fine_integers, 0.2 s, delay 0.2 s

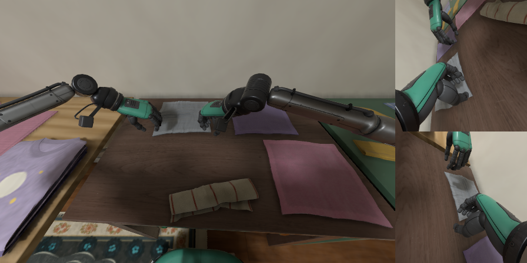R 536 -37 855, 11 -1 -99, 61 79 6, 31, tips 15 23 124, 21 69 125, 4 70 125, -12 71 121, -28 73 109. L 549 192 846, 18 0 -98, -17 99 -3, 31, tips 15 -24 124, 21 -70 126, 4 -70 125, -13 -71 121, -28 -72 109. Base. Head 3 32. Camera 204 -19 1195, 69 6 -72, 5 -100 -3
53627,-3686,85517,9847,28660,355,3118,1531,2334,12423,2098,6883,12538,382,7021,12539,-1218,7118,12129,-2797,7278,10930,54869,19249,84593,-2500,29500,-244,3146,1475,-2381,12437,2119,-7046,12554,376,-7008,12547,-1268,-7066,12124,-2794,-7243,10905,0,0,0,518,5575

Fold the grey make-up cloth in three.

56808,-3292,84117,6180,29229,234,3193,1527,2363,12420,2100,7045,12541,382,7070,12524,-1221,7111,12132,-2792,7262,10929,56236,18833,83234,-2773,29318,-292,3159,1500,-2432,12443,2115,-7065,12552,379,-7015,12543,-1265,-7031,12109,-2783,-7181,10906,-4,-5,1,517,5575
